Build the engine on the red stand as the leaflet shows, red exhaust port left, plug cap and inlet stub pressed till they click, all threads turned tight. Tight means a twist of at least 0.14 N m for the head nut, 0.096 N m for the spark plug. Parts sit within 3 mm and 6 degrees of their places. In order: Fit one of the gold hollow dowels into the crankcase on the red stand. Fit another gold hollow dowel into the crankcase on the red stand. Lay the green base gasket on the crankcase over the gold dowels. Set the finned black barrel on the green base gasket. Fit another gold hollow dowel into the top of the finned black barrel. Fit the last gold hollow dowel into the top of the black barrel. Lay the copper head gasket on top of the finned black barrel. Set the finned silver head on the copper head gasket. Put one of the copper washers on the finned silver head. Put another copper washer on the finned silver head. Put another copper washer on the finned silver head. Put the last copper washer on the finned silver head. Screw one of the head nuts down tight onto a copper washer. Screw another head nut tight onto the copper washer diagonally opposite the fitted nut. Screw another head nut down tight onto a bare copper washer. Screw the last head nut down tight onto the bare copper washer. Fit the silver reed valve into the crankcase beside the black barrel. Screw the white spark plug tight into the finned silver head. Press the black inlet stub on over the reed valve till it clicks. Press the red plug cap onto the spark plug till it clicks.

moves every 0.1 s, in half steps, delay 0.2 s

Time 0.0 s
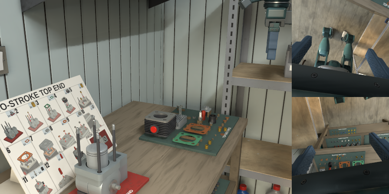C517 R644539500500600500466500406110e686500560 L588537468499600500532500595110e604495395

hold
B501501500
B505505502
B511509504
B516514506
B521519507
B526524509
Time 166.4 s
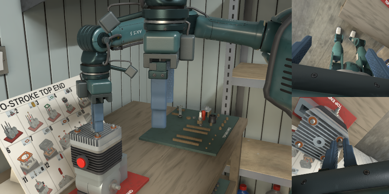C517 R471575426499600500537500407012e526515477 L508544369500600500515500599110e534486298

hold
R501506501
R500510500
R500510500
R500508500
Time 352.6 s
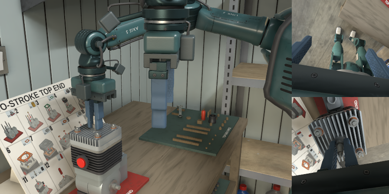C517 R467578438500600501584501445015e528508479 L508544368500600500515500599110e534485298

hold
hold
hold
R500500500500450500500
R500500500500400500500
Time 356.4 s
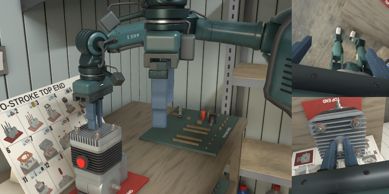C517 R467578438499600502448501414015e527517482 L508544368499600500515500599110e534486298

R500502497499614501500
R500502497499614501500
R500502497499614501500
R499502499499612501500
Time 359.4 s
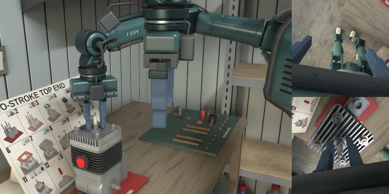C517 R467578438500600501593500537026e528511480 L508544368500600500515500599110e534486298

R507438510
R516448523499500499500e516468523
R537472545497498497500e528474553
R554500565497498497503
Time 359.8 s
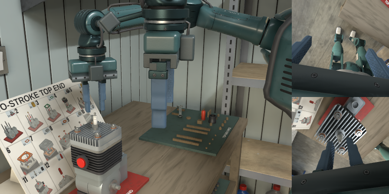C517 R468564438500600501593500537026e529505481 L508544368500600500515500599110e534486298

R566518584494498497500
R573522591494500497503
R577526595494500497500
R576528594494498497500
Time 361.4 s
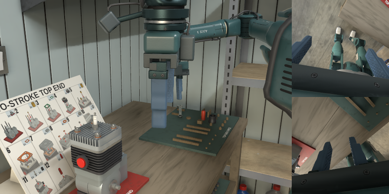C517 R526583511507599484591500541036e596521535 L508544368500600500515500599110e534486298

R573538594494498497500
R571538592496498496500
R571538592496498496500
R573538594496498498504
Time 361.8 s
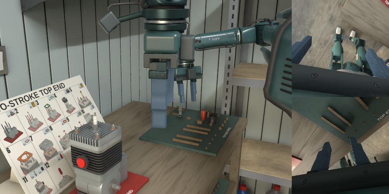C517 R542591531509597480591500542039e611527534 L508544368500600500515500599110e534486298

R574538592496498498500e521512493
R574538592496498496503e509510497
R569536589496498496500
R564538582496498496500
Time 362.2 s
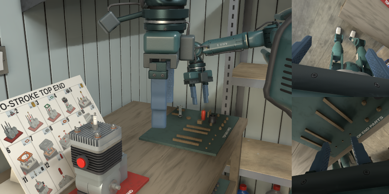C517 R558600550512596476590500543043e618529533 L508544368500600500515500599110e534486298

R549544563
R534548545499500499500
R516544523
R505536509
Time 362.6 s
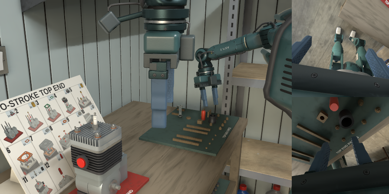C517 R572608567514595472590499544044e614529533 L508544368500600500515500599110e534486298

R500520500
R500508500
hold
hold
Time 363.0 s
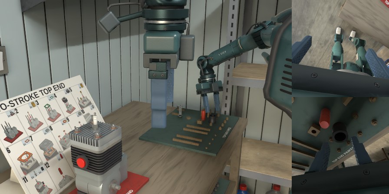C517 R574615570515595472590499544044e609528534 L508544368500600500515500599110e534486298

R500512500
R500526503501500501500
R503532503
R501528501
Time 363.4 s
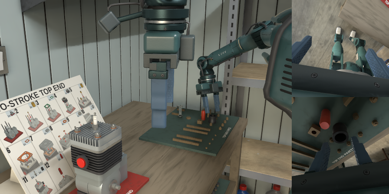C517 R574616570515595472590499544044e608528534 L508544368500600500515500599110e534486298

R500524500
R500520500
R500512500
hold
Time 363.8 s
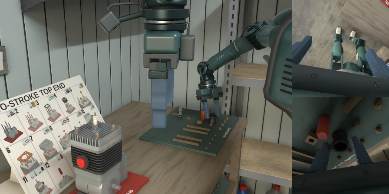C517 R574622570514595473590499544044e603529535 L508544368500600500515500599110e534486298

hold
R500500500500500500460
R500500500500500500460
R500500500500500500460
R500500500500500500466
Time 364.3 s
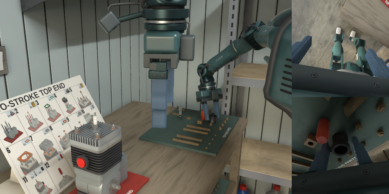C517 R574624570514595473590499544043e602529535 L508544368500600500515500599110e534486298

hold
hold
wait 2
R499482499
R496464496
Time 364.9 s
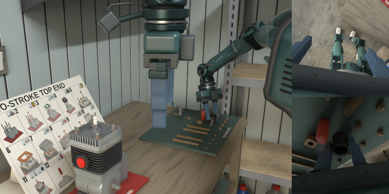C517 R574624571514595473590499544033e602529535 L508544368500600500515500599110e534486298

R484462480500504500500
R466470458500510500500
R445472436500516500500
R433472421499520501500
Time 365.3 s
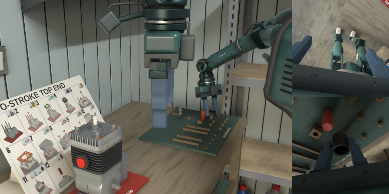C517 R572618567513595473591499542033e608528534 L508544368500600500515500599110e534486298

R426470408499522501500
R422470400497524500500
R419472400497526500500
R416474400497526500500
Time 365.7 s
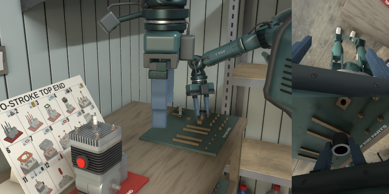C517 R557612550509595471596500529033e613528534 L508544368500600500515500599110e534486298

R419474400500524500500
R419476400500524500500
R419478400499526501500
R416478400497526500500
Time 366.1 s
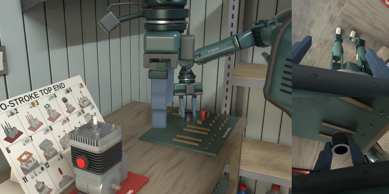C517 R540606529504595470599499511033e608527534 L508544368500600500515500599110e534486298

R416478400497524500500
R419482400500524500500
R419484400500524500500
R419484400499524501500
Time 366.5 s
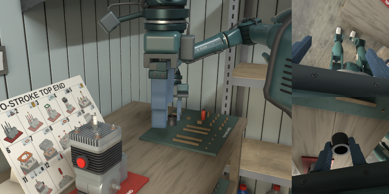C517 R522602508498595469600500493033e595525535 L508544368500600500515500599110e534486298

R418482402499526501500
R418482402500526500500
R418484402500524500500e405486461
R418484402499524501500e404480451
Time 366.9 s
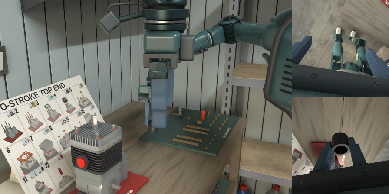C517 R504598487492595471597500475033e577524531 L508544368499600500515500599110e534486298

R419484406499524501500e409484445
R424486409500524500500e417490441
R437494422500520500500e428488442
R449502438500514500500e442492448
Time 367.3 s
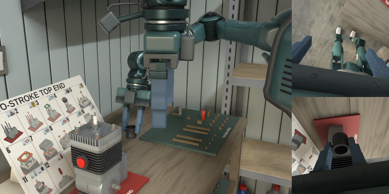C517 R489595469488595472592501461033e557520521 L508544368500600500515500599110e534486298

R468514464499508501500e465502467
R486524486
R499520499
R500506500500500500500
